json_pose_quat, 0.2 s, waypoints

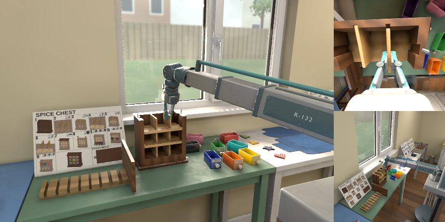R 764 300 1039, 29 1 -96, 3 -100 0, 7. Base. Camera -250 652 1318, 92 -31 -23, -32 -95 0
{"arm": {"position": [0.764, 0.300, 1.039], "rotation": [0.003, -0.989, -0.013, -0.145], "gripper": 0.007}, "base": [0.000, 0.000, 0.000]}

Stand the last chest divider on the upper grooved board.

{"arm": {"position": [0.769, 0.301, 1.038], "gripper": 0.000}}
